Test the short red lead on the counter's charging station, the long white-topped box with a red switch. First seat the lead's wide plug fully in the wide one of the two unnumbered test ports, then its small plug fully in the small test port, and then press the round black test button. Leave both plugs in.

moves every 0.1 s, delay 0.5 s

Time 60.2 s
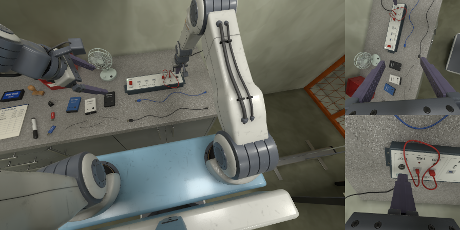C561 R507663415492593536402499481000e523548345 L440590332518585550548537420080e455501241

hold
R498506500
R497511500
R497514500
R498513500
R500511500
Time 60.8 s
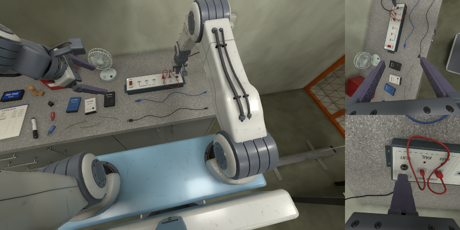C561 R507666417493593535402500481000e522552347 L440590332518585550548537420080e455501241

R500509500
R500506501
R500505500
hold
hold
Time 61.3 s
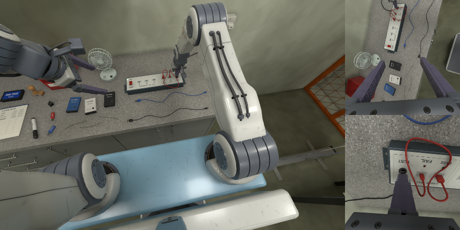C561 R506671417493593535402500481000e522556348 L440590332518585550548537420080e455501241

R501490498
R503476495
R507460488
R511452480
R515452470
R518454462
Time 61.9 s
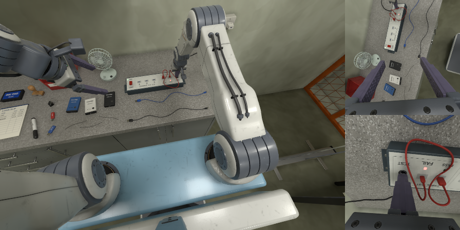C561 R506672417493593535402500481000e521557348 L440590332518585550548537420080e455501241

R519460458
R518466458500500500540
R516473461500500500540
R514477466500500500540
R512482473499500500540
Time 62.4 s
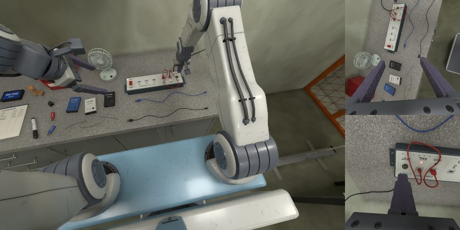C561 R511654408493593536402500481000e525538340 L440590332518585550548537420080e455501241

R510486479499500500531
R506491487
hold
hold
hold
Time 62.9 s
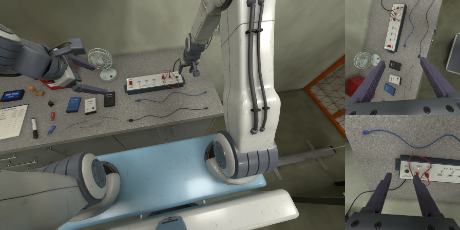C561 R517642393493593536402500481078e530523328 L440590332518585550548537420080e455501241

hold
hold
hold
hold
hold
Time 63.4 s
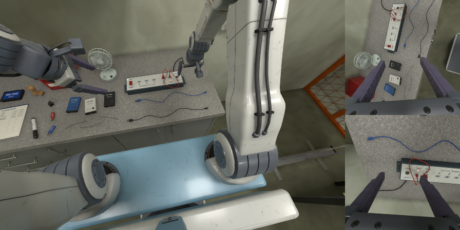C561 R519640390493593535402500481080e531520325 L440590332518585550548537420080e455501241

hold
hold
hold
hold
hold
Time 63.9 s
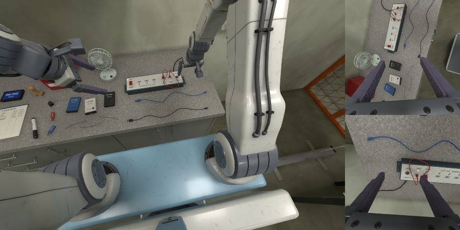C561 R519640390493593535402500481080e531520325 L440590332518585550548537420080e455501241

done
